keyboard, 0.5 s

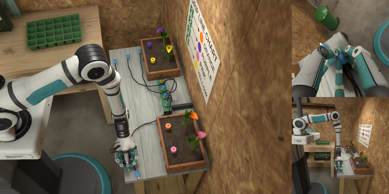R -111 1319 464, 11 74 -67, -12 68 73, 20, tips 0 -15 147, 16 -5 147, 14 14 147, -14 12 147, -17 -6 147. Base. Camera 1342, -2 84 54, 100 2 0

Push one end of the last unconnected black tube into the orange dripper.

> d1 f6 x20 thumb 0 10 -7 index -13 4 -10 middle -16 -23 -12 ring 17 -22 -11 little 14 5 -11
